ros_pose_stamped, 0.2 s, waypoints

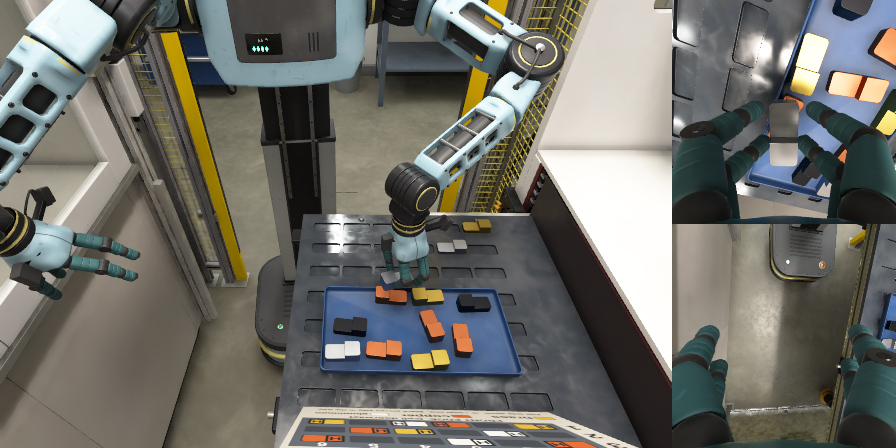R 490 -325 235, -27 22 -94, -2 97 23, 112, tips 19 -66 131, 19 66 131, -19 66 131, -19 -66 131. L 425 205 95, 0 4 -100, 97 24 1, 36, tips 19 27 131, 19 -26 131, -19 -20 130, -19 20 131. Base. Camera 910 37 721, -71 5 -70, 8 100 -1
right_pose: {position: {x: 0.4902, y: -0.3248, z: 0.2346}, orientation: {x: 0.024, y: -0.984, z: -0.113, w: 0.136}}
right_gripper: {position: 0.1117}
right_thumb: {thumb_x: 0.0186, thumb_y: -0.0659, thumb_z: 0.1311}
right_index: {index_x: 0.0186, index_y: 0.0658, index_z: 0.1312}
right_middle: {middle_x: -0.0186, middle_y: 0.0658, middle_z: 0.1312}
right_ring: {ring_x: -0.0186, ring_y: -0.0658, ring_z: 0.1312}
left_pose: {position: {x: 0.4250, y: 0.2045, z: 0.0946}, orientation: {x: -0.616, y: -0.787, z: -0.016, w: 0.014}}
left_gripper: {position: 0.0364}
left_thumb: {thumb_x: 0.0185, thumb_y: 0.0270, thumb_z: 0.1310}
left_index: {index_x: 0.0186, index_y: -0.0256, index_z: 0.1311}
left_middle: {middle_x: -0.0186, middle_y: -0.0203, middle_z: 0.1305}
left_ring: {ring_x: -0.0186, ring_y: 0.0203, ring_z: 0.1306}
base: {forward: 0.0000, left: 0.0000, turn_left: 0.000}

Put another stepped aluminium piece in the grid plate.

right_pose: {position: {x: 0.4902, y: -0.3248, z: 0.2346}, orientation: {x: 0.024, y: -0.984, z: -0.112, w: 0.136}}
right_thumb: {thumb_x: 0.0186, thumb_y: -0.0658, thumb_z: 0.1312}
right_index: {index_x: 0.0186, index_y: 0.0657, index_z: 0.1312}
right_middle: {middle_x: -0.0186, middle_y: 0.0657, middle_z: 0.1312}
right_ring: {ring_x: -0.0186, ring_y: -0.0657, ring_z: 0.1312}
left_pose: {position: {x: 0.3565, y: 0.2113, z: 0.0961}, orientation: {x: -0.657, y: -0.754, z: -0.008, w: 0.009}}
left_gripper: {position: 0.0366}
left_thumb: {thumb_x: 0.0185, thumb_y: 0.0268, thumb_z: 0.1311}
left_index: {index_x: 0.0186, index_y: -0.0261, index_z: 0.1315}
left_middle: {middle_x: -0.0186, middle_y: -0.0066, middle_z: 0.1256}
left_ring: {ring_x: -0.0186, ring_y: 0.0065, ring_z: 0.1257}
base: {forward: 0.0000, left: -0.0001, turn_left: 0.000}
